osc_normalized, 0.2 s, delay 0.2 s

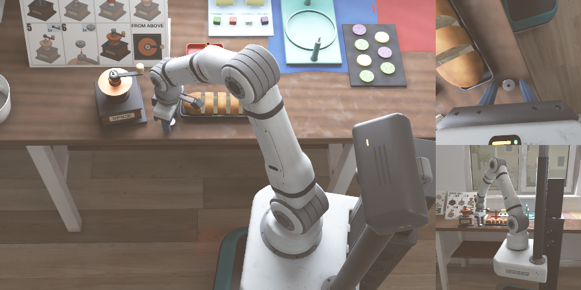R 438 -259 15, 0 0 -100, 17 99 0, 48. Base. Camera 185 652 1533, 6 -49 -87, -99 -16 2

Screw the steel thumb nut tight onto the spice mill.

[-0.001, 0.001, 0.003, 0.000, 0.000, 0.000, 0.86, 0.000, 0.000, 0.000]
